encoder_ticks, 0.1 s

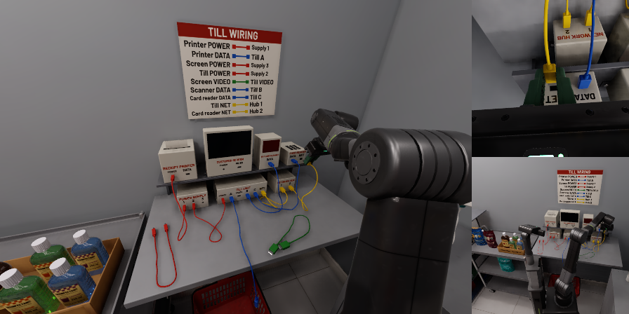R joints -48 30 52 14 71 -29, 494 474 1114, 12 49 -86, -97 25 0, 15. Torso joints 350. Base. Head 60 24. Camera -122 82 1426, 46 79 -41, 86 -51 0
1497,2394,2641,2212,2851,1722,15,350,0,0,2048,2727,2321

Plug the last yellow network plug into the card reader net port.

1495,2393,2642,2212,2849,1722,0,350,0,0,2048,2725,2322
